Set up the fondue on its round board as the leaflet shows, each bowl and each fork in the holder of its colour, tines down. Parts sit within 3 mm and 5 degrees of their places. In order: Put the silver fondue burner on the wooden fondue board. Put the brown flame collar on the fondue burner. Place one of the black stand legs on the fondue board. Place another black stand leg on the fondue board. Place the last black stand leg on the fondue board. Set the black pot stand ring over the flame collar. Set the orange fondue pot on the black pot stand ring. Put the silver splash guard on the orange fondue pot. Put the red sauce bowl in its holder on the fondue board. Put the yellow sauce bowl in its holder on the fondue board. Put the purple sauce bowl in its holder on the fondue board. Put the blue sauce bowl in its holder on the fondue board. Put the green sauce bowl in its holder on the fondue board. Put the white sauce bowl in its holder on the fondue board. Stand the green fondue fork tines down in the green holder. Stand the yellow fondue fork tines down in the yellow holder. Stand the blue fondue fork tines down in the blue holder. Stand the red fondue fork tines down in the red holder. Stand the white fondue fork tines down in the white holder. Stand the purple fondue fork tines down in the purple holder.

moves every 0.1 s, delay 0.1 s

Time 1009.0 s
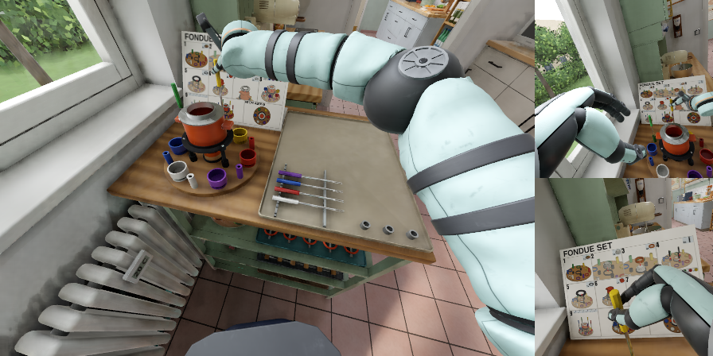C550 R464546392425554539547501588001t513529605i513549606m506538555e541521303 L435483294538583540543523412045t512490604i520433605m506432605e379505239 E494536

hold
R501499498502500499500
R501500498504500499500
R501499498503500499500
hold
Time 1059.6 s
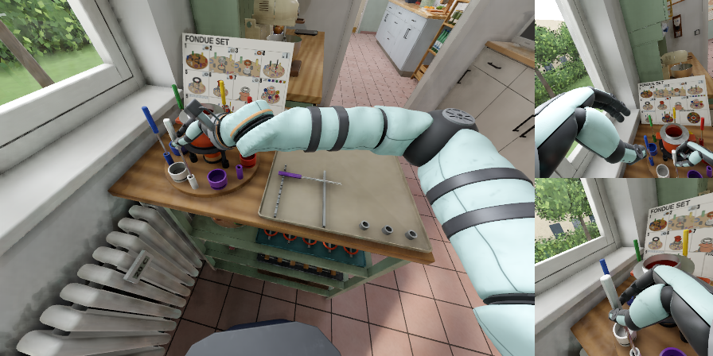C549 R452561329414550486484501599001t513529604i513550605m505537553e567543309 L435484294538583540543523412045t512490604i520433605m506432605e379505239 E494536

R501509499
R501504498
hold
hold
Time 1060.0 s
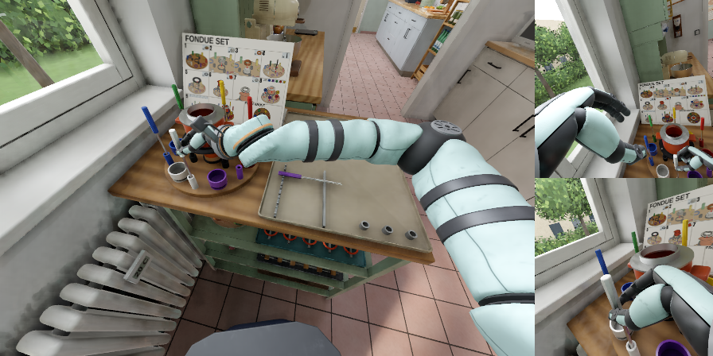C549 R452565329414549486484501599001t513529604i513550605m505537553e567546309 L435484294538583540543523412045t512490604i520433605m506432605e379505239 E494536

hold
R501499500499500500500t501507498i501494498
Rt499500500i500499500
Rt500499500i500501500
Rt500498500i500501500
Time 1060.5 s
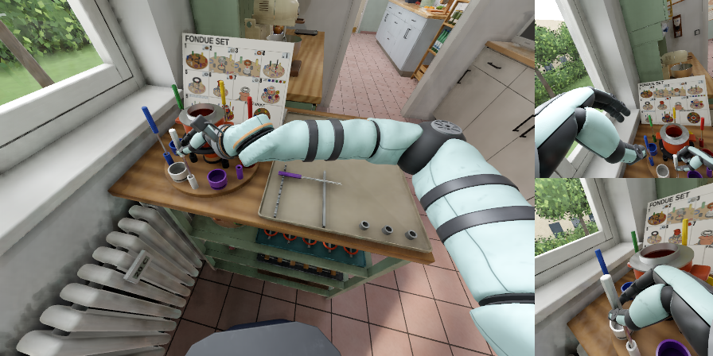C549 R452565329414549485484502599004t513528605i513551605m505537553e567545309 L435484294538583540543523412045t512490604i520433605m506432605e379505239 E494536

Rt500498500i500502500
R503497499t500497500i500503500
R511487500t500494500i500506500m500500502e509487499
R520478502501500499500t500498500i500502500m500499506e517476496
R525475503500501494500t500497500i500503500e519465493
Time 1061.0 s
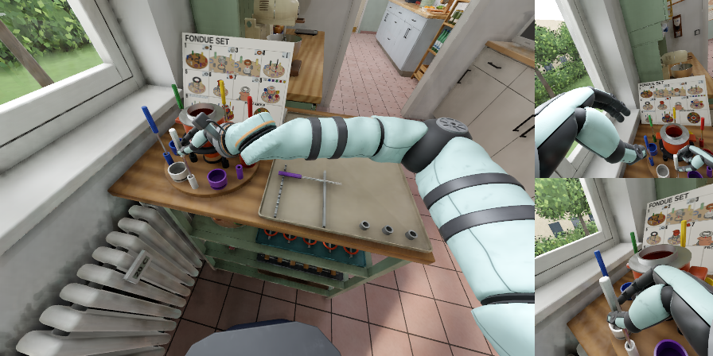C550 R455562329414550485484501599009t513524605i513555605m505537554e571540307 L435483294538584540543523412045t512490604i520433605m506432605e379505239 E494536

R527477502500502488500m500501504e514459491
R527487503500503484500m500501503
R527497504499504482500m500500502
R528503504499504481500m500500502
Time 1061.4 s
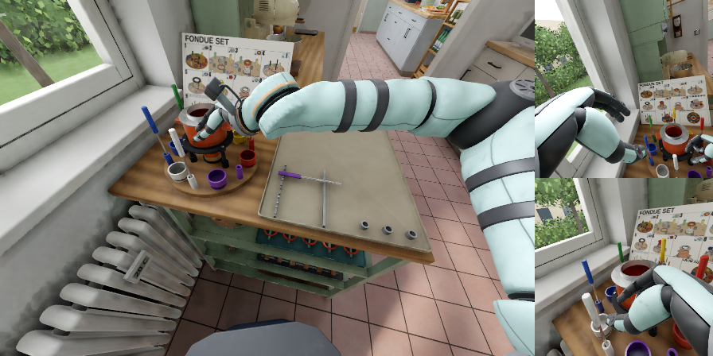C549 R467556332425565488488504599012t513522605i513557605m505537559e577524304 L435483294538583540543523412045t512490604i520433605m506432605e379505239 E494536

R529506504500504481500m500500502
R528508504500504481500
R528509504499504481500
R528510504499504481500
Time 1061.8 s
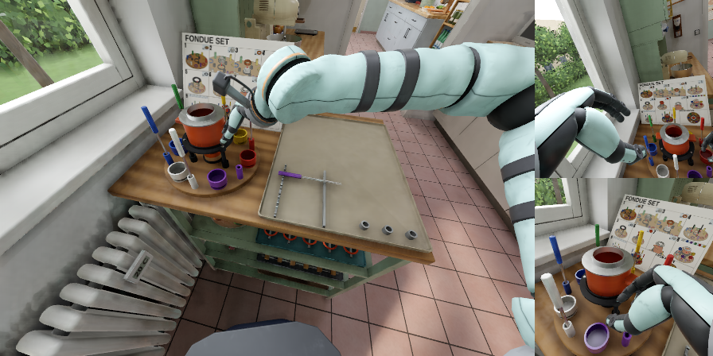C549 R480560334445583492496507600012t513522605i513557605m505537562e578516300 L435483294538583540543523412045t512490604i520433605m506432605e379505239 E494536

R528512504500504480500
R528513504500504480500
R527514504500504481500
R527516504500504481500
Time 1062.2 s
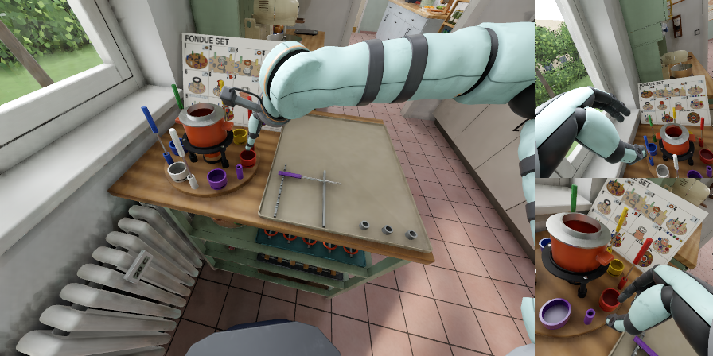C549 R493566336471595494504508600012t513522605i513557605m505537562e577512299 L435483294538583540543523412045t512490604i520433605m506432605e379505239 E494536

R527517504500505481500
R527518504500505481500
R527519505500504481500
R528521505500504481500
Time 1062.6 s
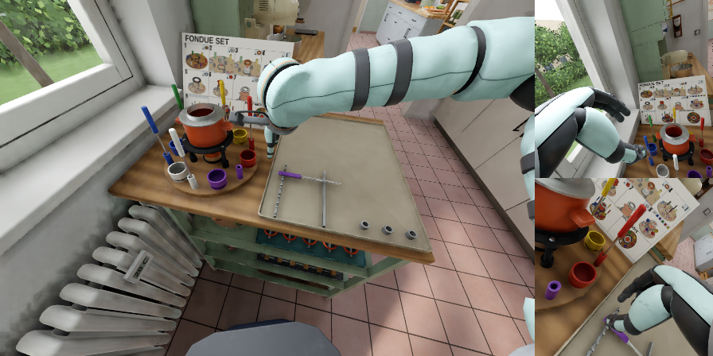C549 R506575338498600494513506599012t513522605i513557605m505537562e574511299 L435483294538583540543523412045t512490604i520433605m506432605e379505239 E494536

R527524504499504481500
R526527504500504481500
R524529504500503483500
R516525502500502489500
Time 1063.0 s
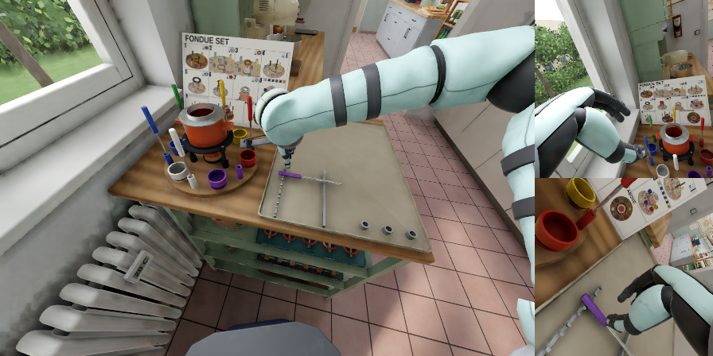C549 R518586341526596493520502598012t513522605i513557605m505537562e568513302 L435483294538584540543523412045t512490604i520433605m506432605e379505239 E494536

R508519500500501494500
R504509500
R502502499
hold
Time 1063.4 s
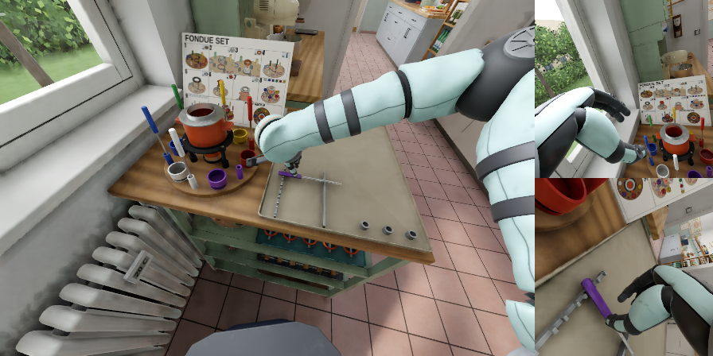C550 R522593341534594492521501598012t513522605i513557605m505537562e566516303 L435483294538583540543523412045t512490604i520433605m506432605e379505239 E494536

hold
R500505498
R500511497501500501500
R500511498
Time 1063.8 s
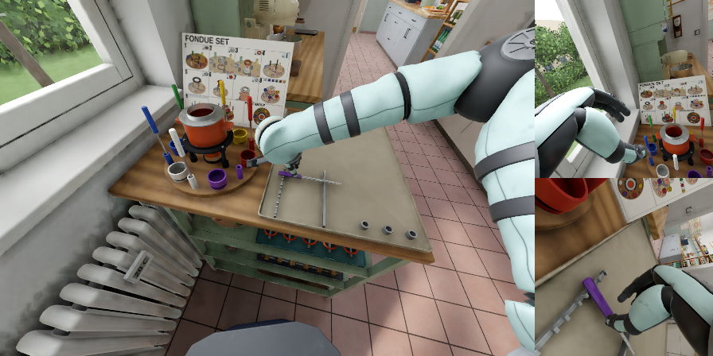C549 R522595341534594492521500598012t513522605i513557605m505537562e566517304 L435483294538583540543523412045t512490604i520433605m506432605e379505239 E494536

R501508499t500503500i500497500
R501503499t500506500i500495500
hold
Rt500505500i500495500
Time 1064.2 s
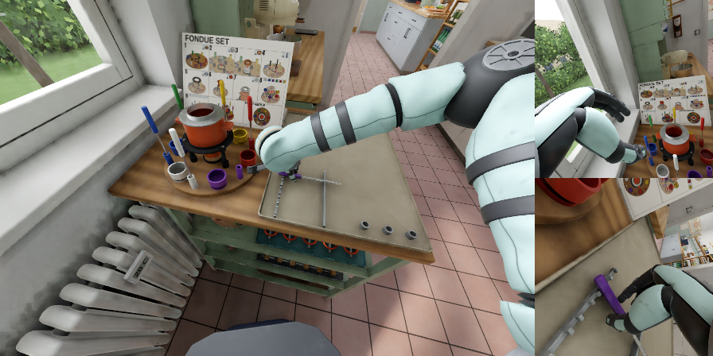C550 R522599341533594493521500598007t513525605i513554605m505537562e565519304 L435483294538583540543523412045t512490604i520433605m506432605e379505239 E494536

Rt500505500i500495500
R501499499t500505500i500495500
Rt500503499i500497499
Rt501507497i502492497m500500499
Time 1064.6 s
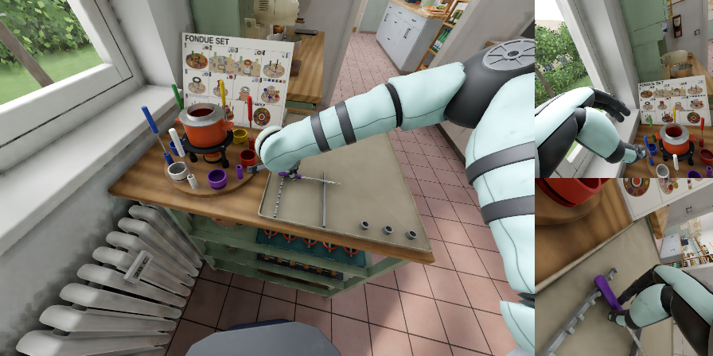C549 R522599341533594493521500598002t513529605i513551606m505537562e565519304 L435483294538583540543523412045t512490604i520433605m506432605e379505239 E494536

Rt501512495i502487495m500500497
Rt501514495i502487495
Ri502487495m500500497
Rm500500497
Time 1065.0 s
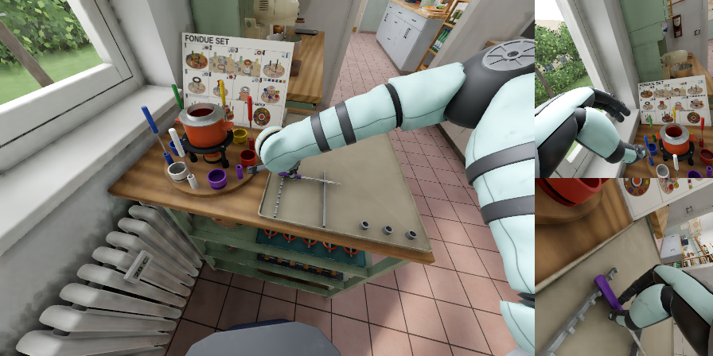C550 R522599341533594493521500598001t513530604i513550605m506537559e565519304 L435483294538583540543523412045t512490604i520433605m506432605e379505239 E494536

hold
Rm500500497
hold
R501497499
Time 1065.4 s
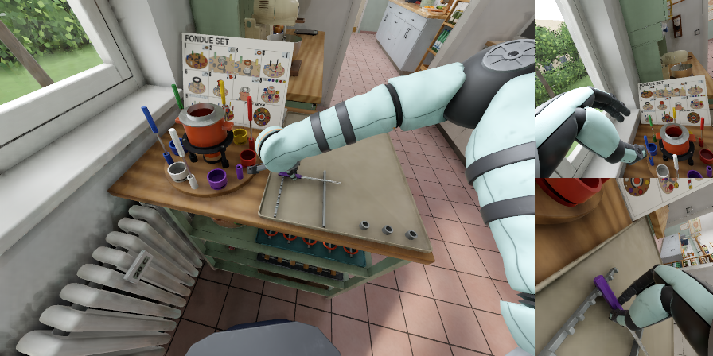C549 R522599341533594493521500598001t512529604i513550605m506537556e565519304 L435483294538583540543523412045t512490604i520433605m506432605e379505239 E494536

R501491499t502513495m500500498
R501484499
R501481499
R500479499m500500498
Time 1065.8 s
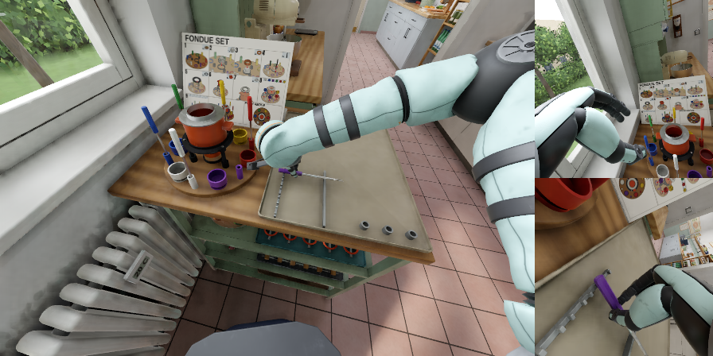C549 R522593341533594493521500598001t513530604i513550605m506537554e566516303 L435483294538583540543523412045t512490604i520433605m506432605e379505239 E494536

R497473499501499504500
R494465499501499509500
R490463498501498514500
R487464498502498517500
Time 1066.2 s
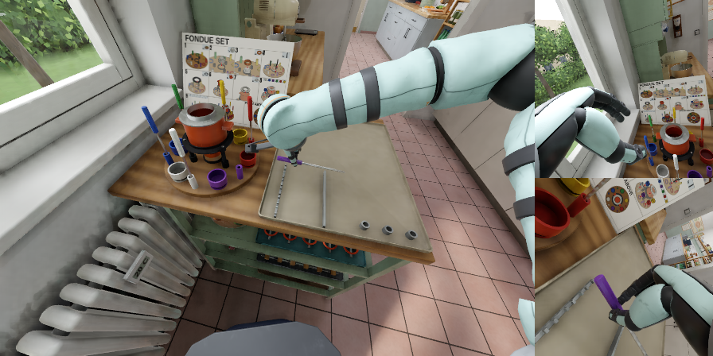C549 R518580341521598495519501598001t513530604i513550605m506537552e572509299 L435483294538583540543523412045t512490604i520433605m506432605e379505239 E494536

R487467498502498518500
R486469498502497519500
R486472498502497519500
R487474498501497519500
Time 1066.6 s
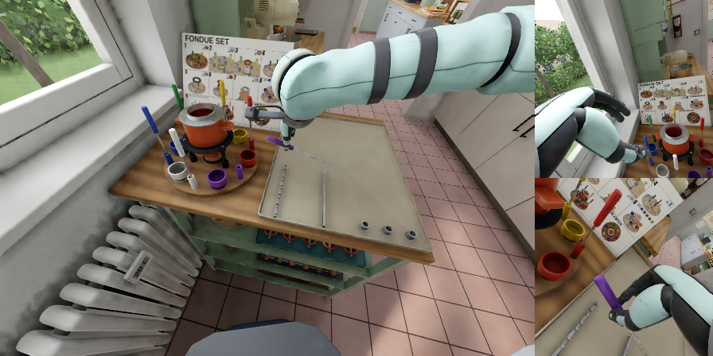C549 R511567340493600498515503599001t513530604i513550605m506537552e581508295 L435483294538583540543523412045t512490604i520433605m506432605e379505239 E494536

R487475498501498519500
R486476499502498519500
R486478498502497519500
R486479498502497519500
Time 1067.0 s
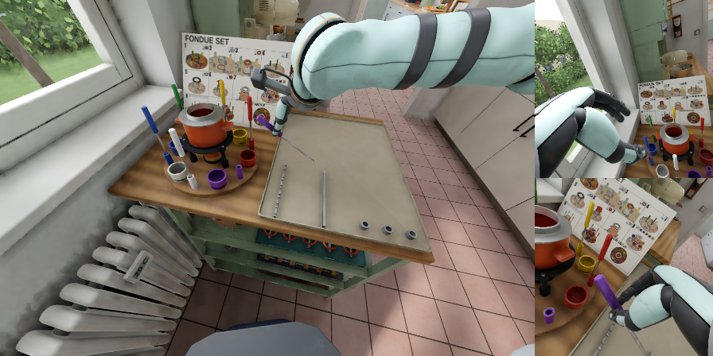C549 R503556340464593500510504599001t513530604i513550605m506537552e588510293 L435483294538583540543523412045t512490604i520433605m506432605e379505239 E494536

R486481498502498519500
R486482498502498519500
R486483498502497519500
R486485498502497520500
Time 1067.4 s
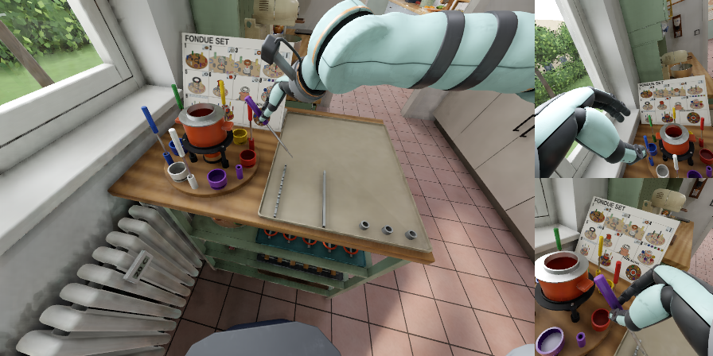C549 R496548340439580500505503600001t513530604i513550605m506537552e592514293 L435483294538583540543523412045t512490604i520433605m506432605e379505239 E494536

R486487498502497520500
R486488499502497519500
R485490499502498519500
R485494498502498519500
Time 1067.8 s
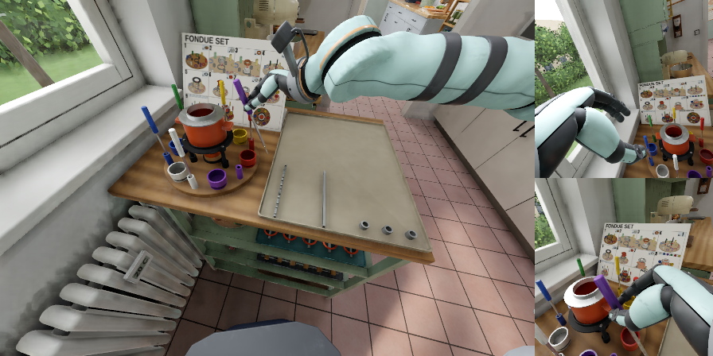C549 R488543340419559500501501600001t513530604i513550605m506537552e595520294 L435483294538583540543523412045t512490604i520433605m506432605e379505239 E494536

R485502498502497519500
R486509499502497517500e500533510
R492514499501499512500e498530508
R496517498501500506500
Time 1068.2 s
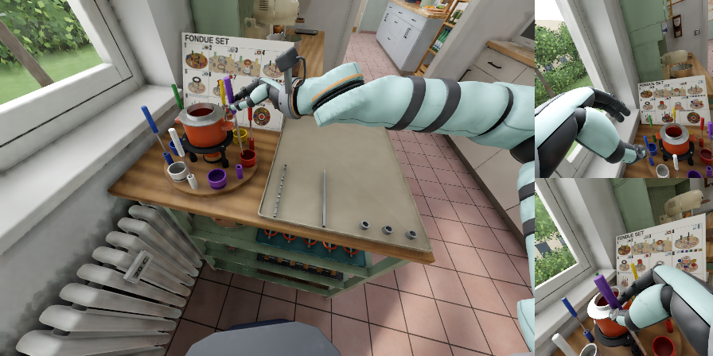C550 R482545339408538498497499600001t513530604i513550605m506537552e595532298 L435483294538584540543523412045t512490604i520433605m506432605e379505239 E494536

R499510498
R500502498500500501500
hold
hold
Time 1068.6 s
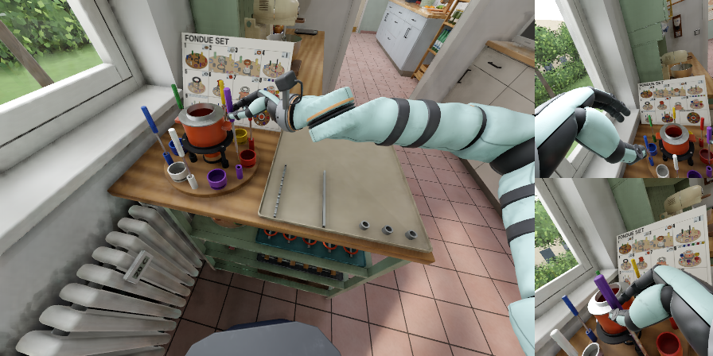C549 R481548339407536498497498600001t513530604i513550605m506537552e594536299 L435483294538583540543523412045t512490604i520433605m506432605e379505239 E494536

hold
hold
R500499499
R500499499
hold
Rt503513496
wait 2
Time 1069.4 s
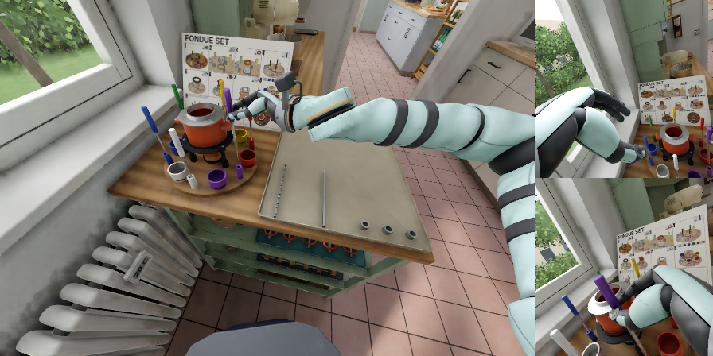C550 R481548339407536498497498600001t513530604i513550605m506537552e594537299 L435483294538583540543523412045t512490604i520433605m506432605e379505239 E494536

R501504498499500501500
R502509498
R502509498499500501500
R502507499499500501500
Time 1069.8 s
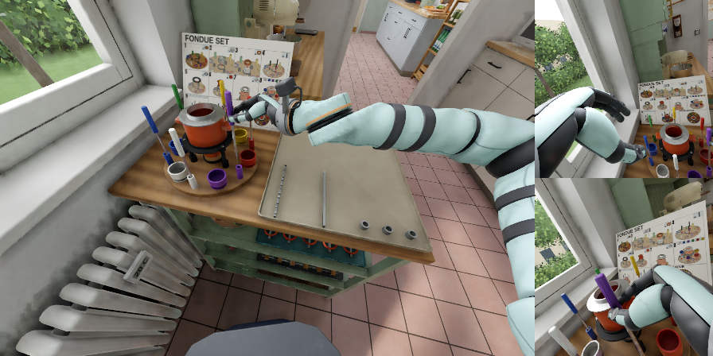C550 R482551339406535497497500600001t514530604i513550605m506537552e595540299 L435483294538583540543523412045t512490604i520433605m506432605e379505239 E494536

R501503499
hold
hold
hold
hold
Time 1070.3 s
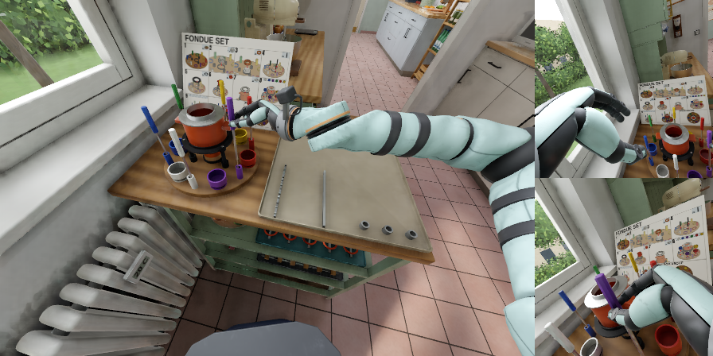C550 R482553339406534497497500600001t514530604i513550605m506537552e595541299 L435483294538583540543523412045t512490604i520433605m506432605e379505239 E494536

R501498499502500500500
R501497498504500500500
hold
hold
hold
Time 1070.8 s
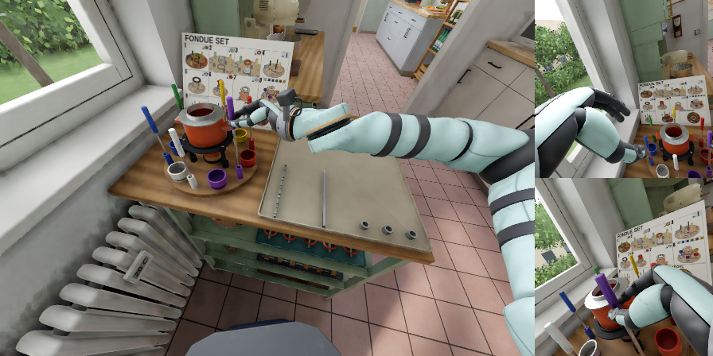C550 R482553339406535498497497600001t514530604i513550605m506537552e595542299 L435483294538583540543523412045t512490604i520433605m506432605e379505239 E494536

hold
R501500500
R501502500t501513496i502487495
R501504500
R501504499
R501502499
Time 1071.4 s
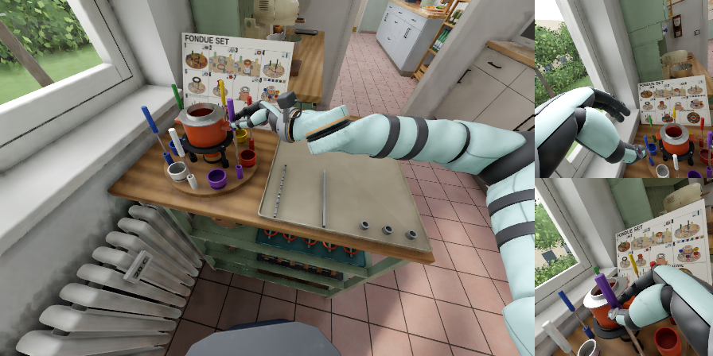C550 R482555339406535498497497600001t514529604i513550605m506537552e595544299 L435483294538584540543523412045t512490604i520433605m506432605e379505239 E494536

hold
hold
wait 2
R501507498
R502515498
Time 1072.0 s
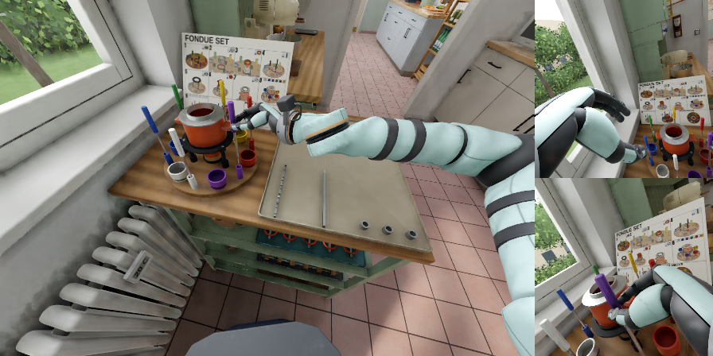C549 R482555339406535498497497600001t514529604i513550605m506537552e595545299 L435483294538583540543523412045t512490604i520433605m506432605e379505239 E494536

R502518499
R502517499501500501500e501524498
R502513499e501521498
R501509498e500512499
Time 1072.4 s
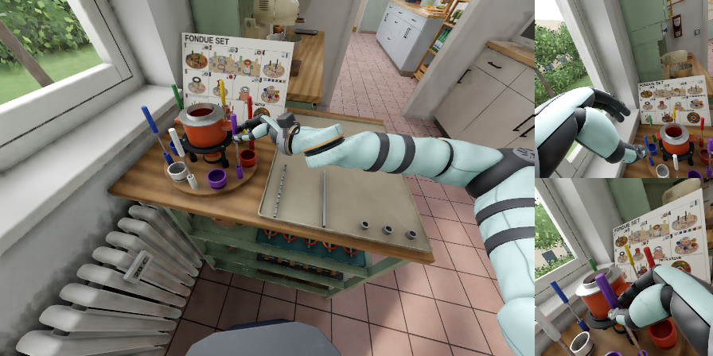C549 R483564339406534499497496600001t514529604i513550605m506537552e596554298 L435484294538583540543523412045t512490604i520433605m506432605e379505239 E494536

Re499506500
R501500499
hold
Rt500513495
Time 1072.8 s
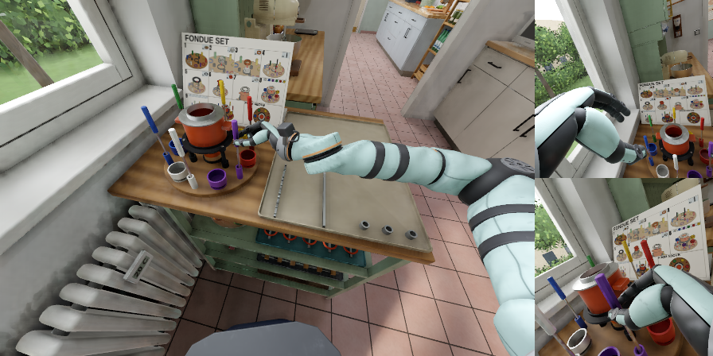C549 R483566339406534499497496600001t514529604i513550605m506537552e596555298 L435483294538583540543523412045t512490604i520433605m506432605e379505239 E494536

Rt500510497i502490497
Rt500503499i501497499
R500499499t500499500i500501500
Rt500498500i499501500
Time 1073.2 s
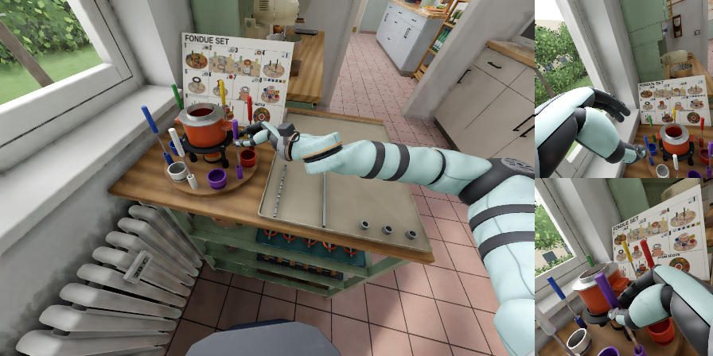C549 R483566339406534499497496600002t514529605i514551605m506537552e596555298 L435483294538584540543523412045t512490604i520433605m506432605e379505239 E494536

Rt500498500i499502500
Rt500498500
R502497499t500494500i500506500m500500502
R511490499t499494500
R520480499m500500505
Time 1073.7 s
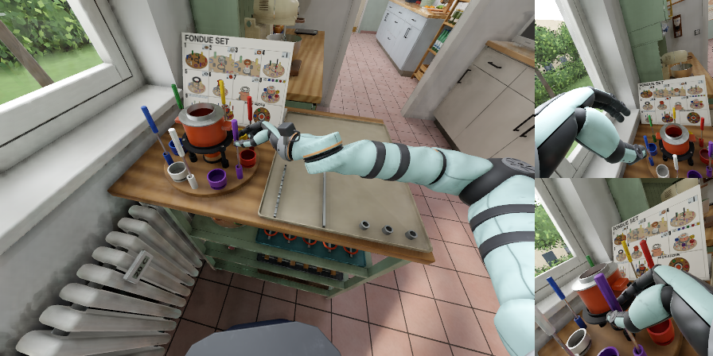C550 R485564339406534499497496600010t514523605i513556605m506537554e598554297 L435483294538583540543523412045t512490604i520433605m506432605e379505239 E494536

R520467496m500500505
R517458492t500498500i500501500m500500505
R518456487t500493500i500506500m500500502
R523458482t500488500i500512500m500500502e520462478
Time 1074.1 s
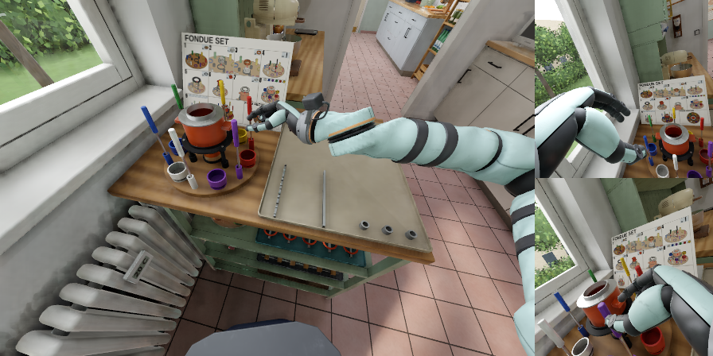C550 R493548336406534499498496600015t513520605i513559606m506537559e605540291 L435483294538583540543523412045t512490604i520433605m506432605e379505239 E494536

R526463479t500484500i500516500m499499503e523464472
R526470479t500482500i500518500
R521479483
R514486488m500500501
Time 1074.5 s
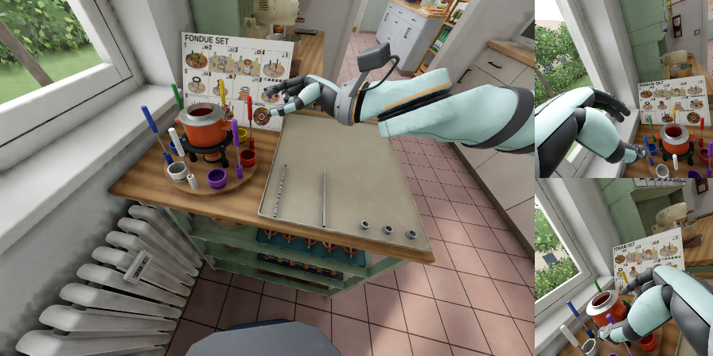C549 R504535328406534499498496600043t513501605i513578606m505536562e614527279 L435483294538583540543523412045t512490604i520433605m506432605e379505239 E494536

R506493494
R501498497
R500499499
hold
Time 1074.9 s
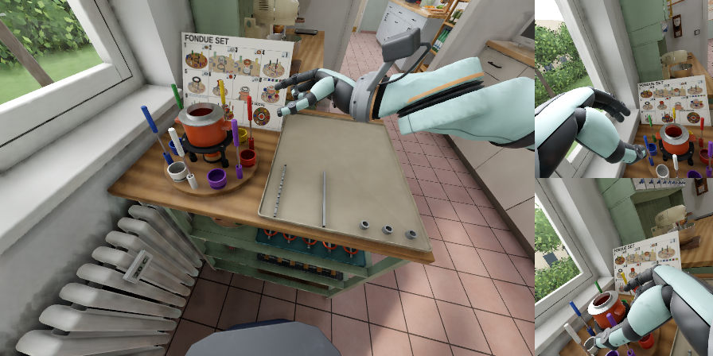C550 R506534326406534499497496600047t513498605i513580606m505536562e616526277 L435483294538584540543523412045t512490604i520433605m506432605e379505239 E494536

hold
hold
hold
hold
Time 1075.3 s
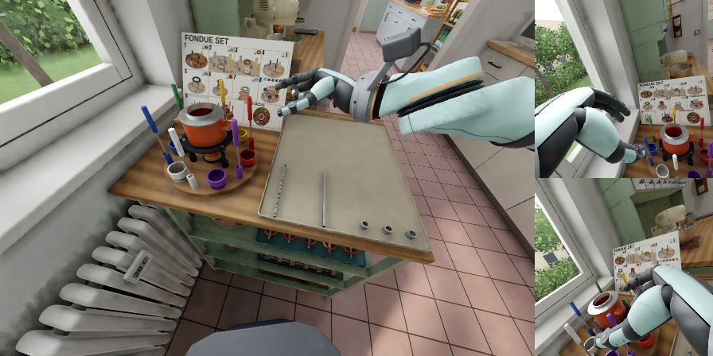C550 R506534326406534499497496600047t513498605i513580606m505536562e616526277 L435483294538584540543523412045t512490604i520433605m506432605e379505239 E494536

hold
hold
hold
hold
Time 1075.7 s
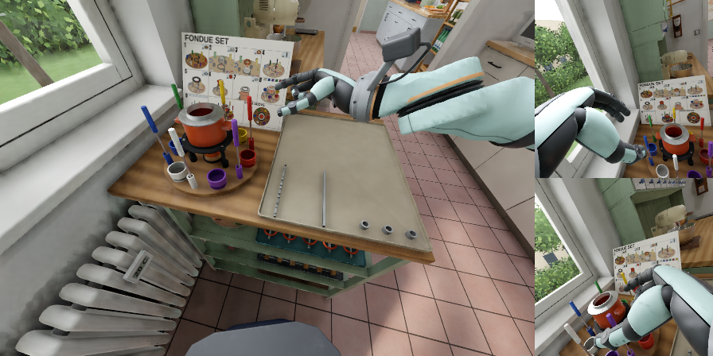C550 R506534326406534499497496600047t513498605i513580606m505536562e616526277 L435483294538584540543523412045t512490604i520433605m506432605e379505239 E494536

done
